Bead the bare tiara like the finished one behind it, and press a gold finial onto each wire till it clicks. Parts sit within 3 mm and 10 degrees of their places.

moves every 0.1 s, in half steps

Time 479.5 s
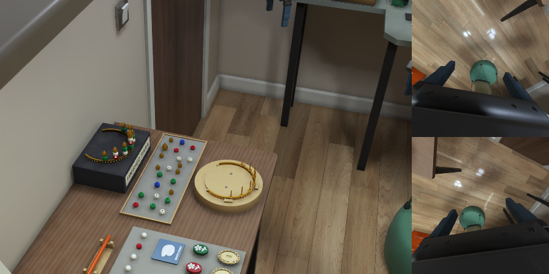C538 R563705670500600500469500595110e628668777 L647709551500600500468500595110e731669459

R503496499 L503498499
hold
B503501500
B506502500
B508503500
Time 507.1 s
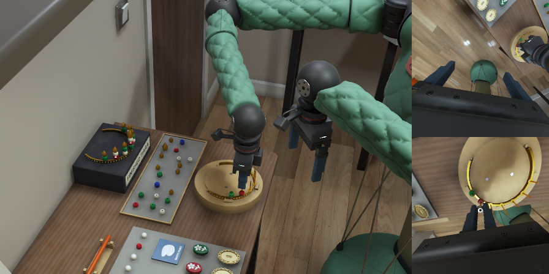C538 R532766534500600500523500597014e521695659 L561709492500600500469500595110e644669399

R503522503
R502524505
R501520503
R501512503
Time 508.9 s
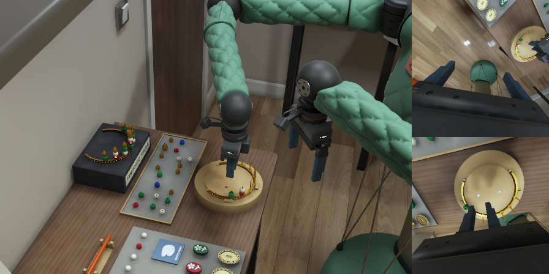C538 R524763544500600500523500597024e523693672 L561709492500600500469500595110e644669399

R430510586
R433518585
R433522585
R433528585
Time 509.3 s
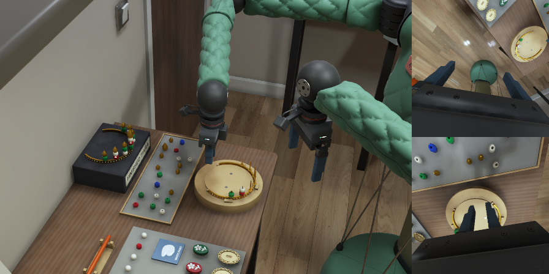C538 R508767564500600500523500597024e528693687 L561709492500600500469500595110e644669399

R437534580
R445538572
R458536556499500502500e512510524
R473524534e505508509
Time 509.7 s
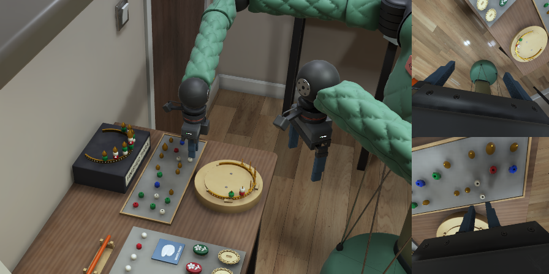C538 R496774578500600500523500597024e532696697 L561709492500600500469500595110e644669399

R490510515
hold
hold
hold
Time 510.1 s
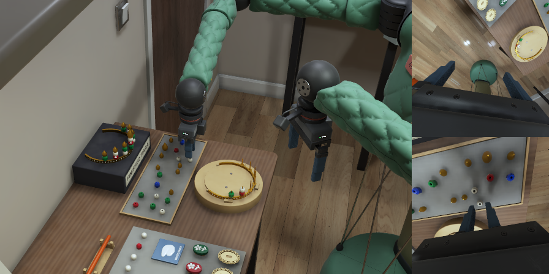C538 R495776580500600500523500597024e533696699 L561709492500600500469500595110e644669399

hold
hold
R503496499
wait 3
R502512501
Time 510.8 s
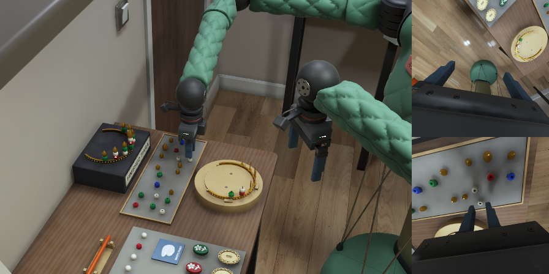C538 R495776580500600500523500597024e533696698 L561709492500600500469500595110e644669399

R502526501
R501534503
R501530503
R502520501
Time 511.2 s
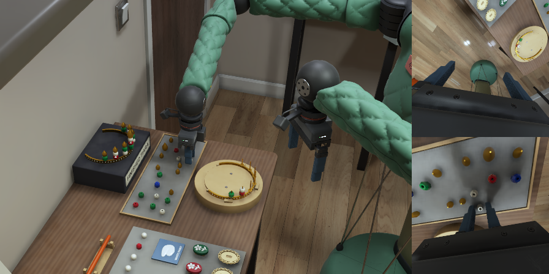C538 R495783580500600500523500597024e533699698 L561709492500600500469500595110e644669399

hold
hold
R502496501500500500494
hold
hold
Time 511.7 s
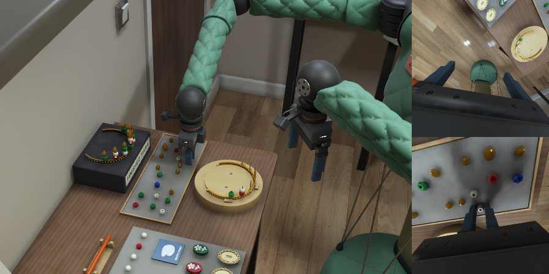C538 R495783580500600500523500597018e533700697 L561709492500600500469500595110e644669399

R502498501500500500494
hold
R502498501500500500495
hold
R501498503500500500495
R504494502
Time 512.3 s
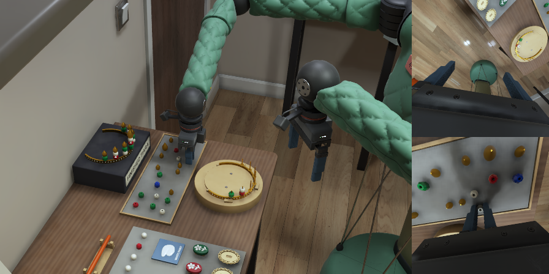C538 R495783580500600500523500597014e533700697 L561709492500600500469500595110e644669399

R509476495500498500500
R519454486500494500500
R537438468500490500500
R555434451500486500500
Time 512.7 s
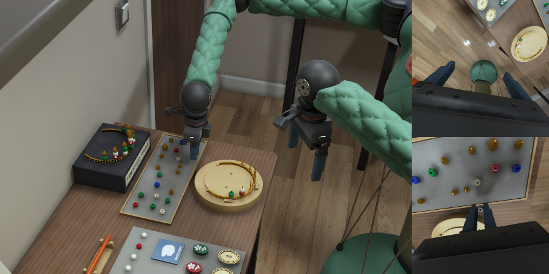C538 R500775575500600500518500598014e532697696 L561709492500600500469500595110e644669399

R566436438500482500500e478478454
R571446436500480500500e476478447
R573452433500478500500
R578458430500478500500
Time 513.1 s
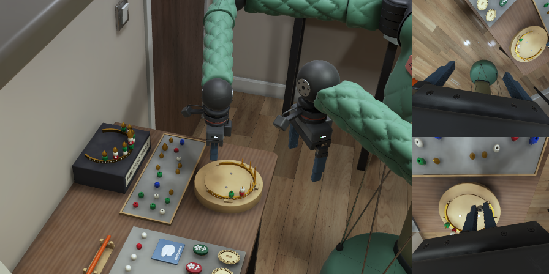C538 R514764562499600500503500600014e528692688 L561709492500600500469500595110e644669399

R577468432500478500500
R581474429498478499500
R579484428499478497500
R575492431501478498500
